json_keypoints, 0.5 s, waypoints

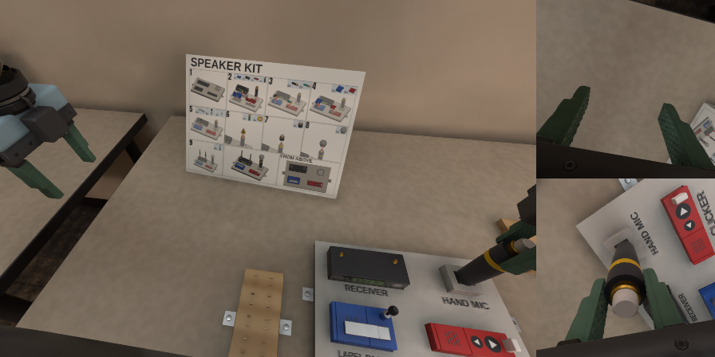R 396 -330 153, 0 0 -100, -95 32 0, 35. L 415 360 212, 0 0 -100, 100 0 0, 69. Base. Camera 207 11 481, 66 9 -75, 13 -99 0
{"right": {"points": [395.6, -329.9, 273.4, 421.8, -338.5, 153.4, 369.6, -320.6, 153.4]}, "left": {"points": [414.6, 359.8, 331.8, 459.3, 360.1, 211.8, 370.1, 359.8, 211.8]}, "base": [0.0, 0.0, 0.000]}

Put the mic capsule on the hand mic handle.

{"right": {"points": [395.9, -330.6, 273.1, 425.3, -314.5, 153.1, 366.0, -346.3, 153.2]}, "left": {"points": [414.6, 359.5, 331.9, 459.2, 359.9, 211.9, 370.0, 359.5, 211.9]}, "base": [-0.1, 0.0, 0.000]}
